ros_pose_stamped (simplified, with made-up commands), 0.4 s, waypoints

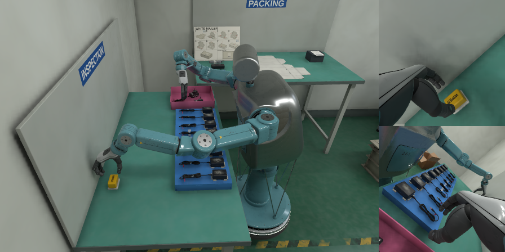R 470 -240 133, 0 1 -100, 0 100 1, 53, tips 15 12 124, 21 81 125, 4 80 125. L 792 338 80, -1 0 -100, -100 0 1, 53, tips 15 -13 124, 21 -81 125, 4 -81 125. Base. Camera 494 1112 838, -3 -82 -57, -100 4 0
right_pose: {position: {x: 0.4696, y: -0.2400, z: 0.1331}, orientation: {x: -0.002, y: -1.000, z: -0.004, w: 0.002}}
right_gripper: {position: 0.0531}
right_thumb: {thumb_x: 0.0151, thumb_y: 0.0125, thumb_z: 0.1244}
right_index: {index_x: 0.0208, index_y: 0.0806, index_z: 0.1254}
right_middle: {middle_x: 0.0039, middle_y: 0.0805, middle_z: 0.1249}
left_pose: {position: {x: 0.7916, y: 0.3380, z: 0.0796}, orientation: {x: 0.708, y: -0.706, z: -0.005, w: 0.003}}
left_gripper: {position: 0.0532}
left_thumb: {thumb_x: 0.0152, thumb_y: -0.0128, thumb_z: 0.1243}
left_index: {index_x: 0.0209, index_y: -0.0807, index_z: 0.1253}
left_middle: {middle_x: 0.0044, middle_y: -0.0815, middle_z: 0.1251}
base: {forward: 0.0000, left: 0.0000, turn_left: 0.000}

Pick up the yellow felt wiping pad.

right_pose: {position: {x: 0.4698, y: -0.2401, z: 0.1328}, orientation: {x: -0.002, y: -1.000, z: -0.004, w: 0.002}}
right_gripper: {position: 0.0533}
right_thumb: {thumb_x: 0.0152, thumb_y: 0.0117, thumb_z: 0.1244}
right_index: {index_x: 0.0207, index_y: 0.0808, index_z: 0.1254}
right_middle: {middle_x: 0.0039, middle_y: 0.0806, middle_z: 0.1249}
left_pose: {position: {x: 0.7896, y: 0.3386, z: 0.0255}, orientation: {x: 0.708, y: -0.706, z: -0.005, w: 0.003}}
left_gripper: {position: 0.0537}
left_thumb: {thumb_x: 0.0154, thumb_y: -0.0125, thumb_z: 0.1243}
left_index: {index_x: 0.0209, index_y: -0.0808, index_z: 0.1253}
left_middle: {middle_x: 0.0044, middle_y: -0.0815, middle_z: 0.1252}
base: {forward: 0.0000, left: -0.0001, turn_left: 0.000}
